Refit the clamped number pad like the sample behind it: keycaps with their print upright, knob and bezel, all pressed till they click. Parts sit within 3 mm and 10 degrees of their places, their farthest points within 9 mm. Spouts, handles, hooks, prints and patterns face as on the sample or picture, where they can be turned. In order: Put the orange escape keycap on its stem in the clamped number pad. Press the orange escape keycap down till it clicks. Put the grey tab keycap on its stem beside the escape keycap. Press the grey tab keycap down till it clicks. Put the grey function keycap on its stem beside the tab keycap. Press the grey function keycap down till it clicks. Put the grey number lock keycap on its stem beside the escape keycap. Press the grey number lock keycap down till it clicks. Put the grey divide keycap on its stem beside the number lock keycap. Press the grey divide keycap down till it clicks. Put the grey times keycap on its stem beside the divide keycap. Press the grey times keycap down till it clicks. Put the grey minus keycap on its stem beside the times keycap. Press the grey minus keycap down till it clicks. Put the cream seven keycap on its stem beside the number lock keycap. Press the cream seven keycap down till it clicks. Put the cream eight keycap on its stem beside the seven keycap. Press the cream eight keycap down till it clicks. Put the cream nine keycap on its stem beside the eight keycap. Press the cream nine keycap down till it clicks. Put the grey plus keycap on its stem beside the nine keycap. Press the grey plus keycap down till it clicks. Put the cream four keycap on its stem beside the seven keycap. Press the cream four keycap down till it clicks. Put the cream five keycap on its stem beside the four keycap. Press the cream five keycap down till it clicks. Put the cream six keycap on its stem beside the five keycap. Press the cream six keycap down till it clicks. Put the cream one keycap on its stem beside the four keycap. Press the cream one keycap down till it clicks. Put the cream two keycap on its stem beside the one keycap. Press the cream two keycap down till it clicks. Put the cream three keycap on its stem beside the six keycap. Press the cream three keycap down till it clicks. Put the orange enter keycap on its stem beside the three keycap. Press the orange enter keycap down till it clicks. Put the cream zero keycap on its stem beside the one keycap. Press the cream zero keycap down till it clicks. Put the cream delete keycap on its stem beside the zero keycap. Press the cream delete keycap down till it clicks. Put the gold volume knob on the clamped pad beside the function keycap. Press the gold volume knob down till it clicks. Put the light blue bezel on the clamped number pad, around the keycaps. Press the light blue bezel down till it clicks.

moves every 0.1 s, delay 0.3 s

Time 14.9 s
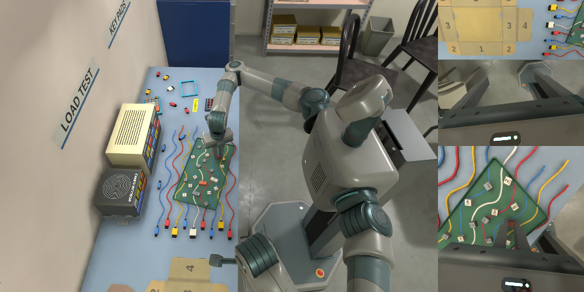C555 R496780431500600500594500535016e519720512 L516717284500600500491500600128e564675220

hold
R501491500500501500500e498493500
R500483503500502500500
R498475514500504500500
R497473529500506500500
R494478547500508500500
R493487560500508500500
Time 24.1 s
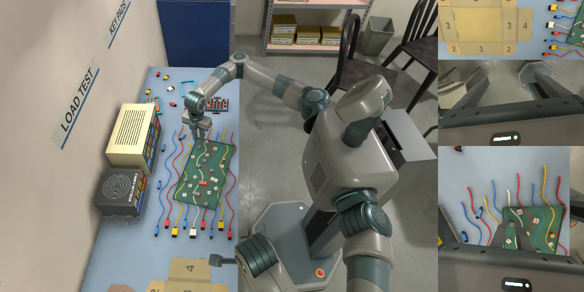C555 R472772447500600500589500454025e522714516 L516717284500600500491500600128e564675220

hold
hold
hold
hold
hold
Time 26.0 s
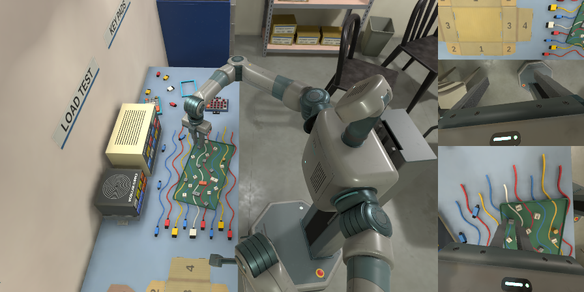C555 R472775446500600500588500452025e521715515 L516717285500600500491500600128e564675220

hold
hold
R501499500500500501488
hold
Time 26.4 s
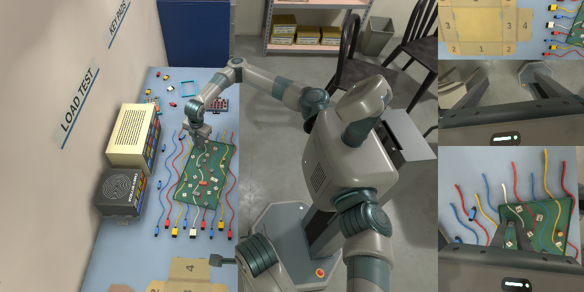C555 R472780446500600500586500450025e521718515 L516717285500600500491500600128e564675220

hold
hold
hold
hold
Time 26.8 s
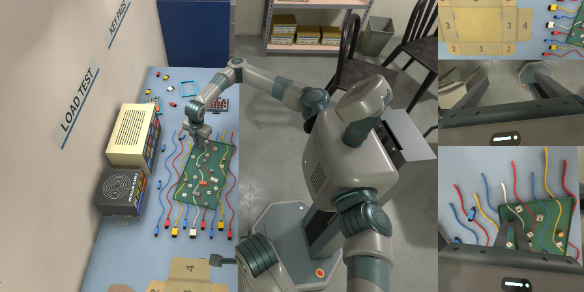C555 R472780446500600500586500450016e522718515 L516717285500600500491500600128e564675220

R501492500500496500500
R501484502500492500500
R503476511500486500500
R505473523500481500500
R507478539500477500500
R509485551500476499500
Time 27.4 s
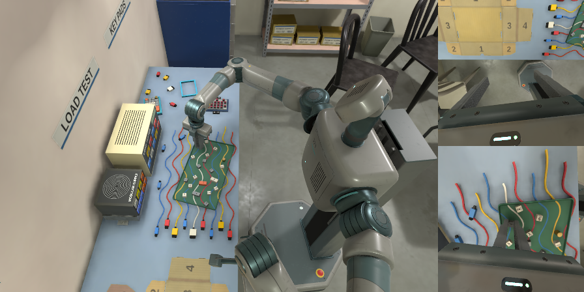C555 R472777446500600500589501454016e522716515 L516717285500600500491500600128e564675220

R510493560500476499500e539486529
R511497562500476499500e542485529
R511499563500475500500e542487526
R511499563501475500500
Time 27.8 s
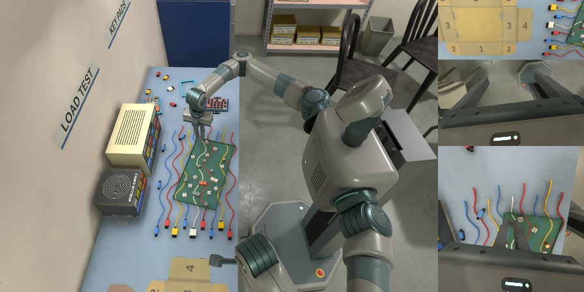C555 R474771456500600500597500475016e528712521 L516717284500600500491500600128e564675220

R511499563501475501500
R511499562500475501500
R511499563500475500500
R511499562500475500500
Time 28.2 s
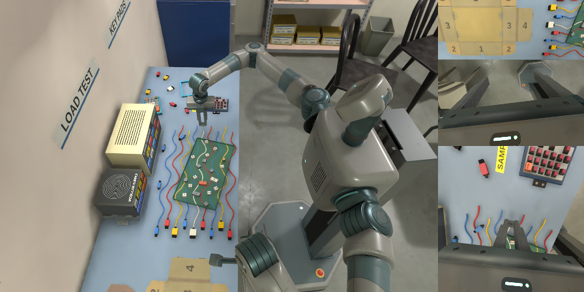C555 R477770478500600500600500504016e543708531 L516717285500600500491500600128e564675220

R510499560501475500500
R510499555501475500500
R508501544501475500500
R506502532501474500500
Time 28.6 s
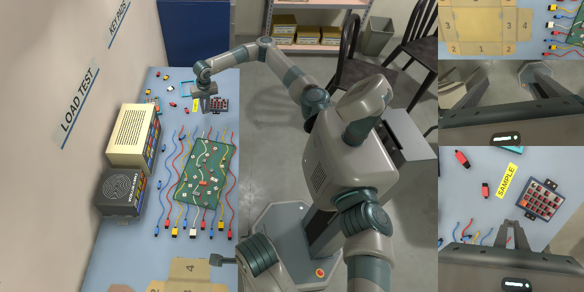C555 R480770501500600499593500535016e559703538 L516717285500600500491500600128e564675220

R504502518501468500500
R502500508501461500500
R501499502500456500500
R501499500500454500500
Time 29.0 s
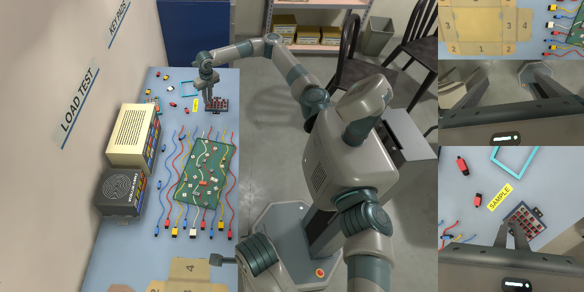C555 R482771515500600500581500558016e563702540 L516717285500600500491500600128e564675220

R501499499500453500500
R501499499500456501500
R501499499500468501500
hold
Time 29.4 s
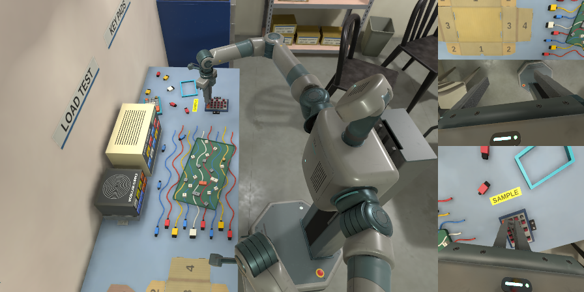C555 R482771517500600500540500592016e564702540 L516717285500600500491500600128e564675220

hold
hold
hold
hold
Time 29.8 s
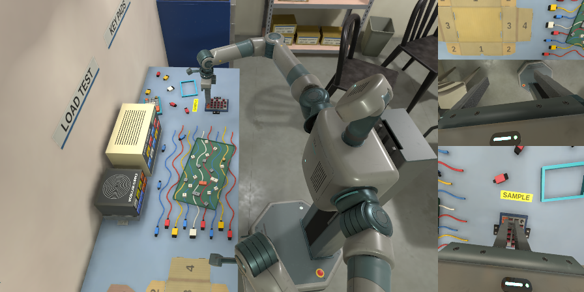C555 R482771517500600500507500600016e565702540 L516717285500600500491500600128e564675220

hold
hold
R501498499
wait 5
R501504499
R501509499
R501511499
R501510499500499500510
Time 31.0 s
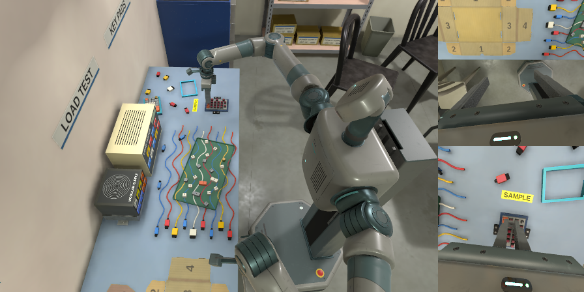C555 R482771517500600500506500600016e565702540 L516717285500600500491500600128e564675220

R501506500500499500504
hold
R501500500501500500500
hold
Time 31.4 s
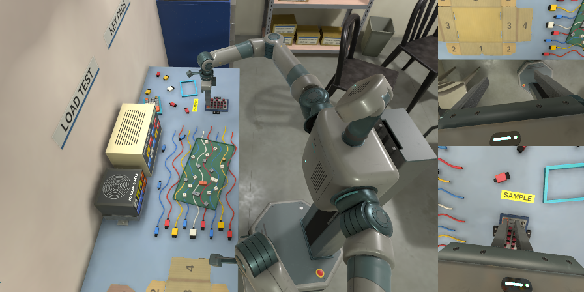C555 R482775517500600500505500600026e564703540 L516717285500600500491500600128e564675220

hold
hold
R501497500
R501495500500500500480
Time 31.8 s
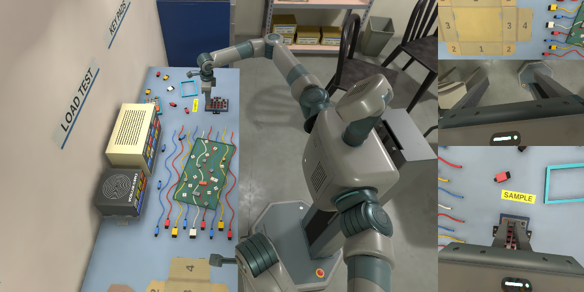C555 R482775517500600500505500600020e564703540 L516717285500600500491500600128e564675220

hold
hold
hold
R501500500
R501506500
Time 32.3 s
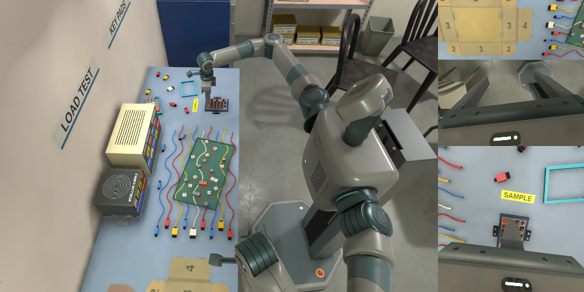C555 R482774517500600500505500600000e564703540 L516717285500600500491500600128e564675220

R501514500
R501519499
R501524499
R501526499
